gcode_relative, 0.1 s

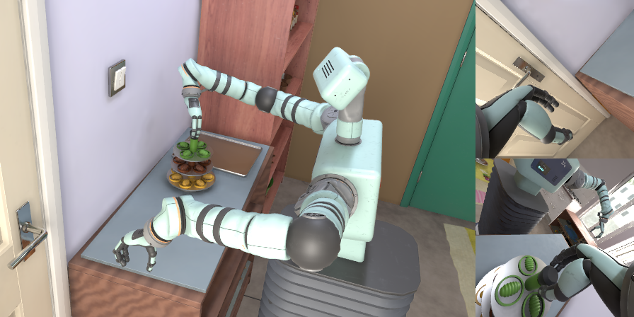R 541 -213 211, 0 1 -100, -47 88 1, 37, tips 13 14 104, 18 64 105, 3 64 105. L 440 420 197, 0 0 -100, -100 3 0, 45, tips 13 -10 105, 18 -68 106, 3 -68 106. Base. Camera 94 1142 948, 18 -85 -50, -95 -27 12

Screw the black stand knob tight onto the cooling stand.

T1 G91 G1 X0.0 Y0.0 Z0.0 A0.0 B0.0 C0.0 S32.0
T1 M100 (thumb) -0.1 2.5 0.0
T1 M100 (index) 0.0 -2.6 0.0
T1 M100 (middle) 0.0 -2.3 0.1
T2 G91 G1 X0.0 Y0.0 Z0.0 A0.0 B0.0 C0.0 S46.0
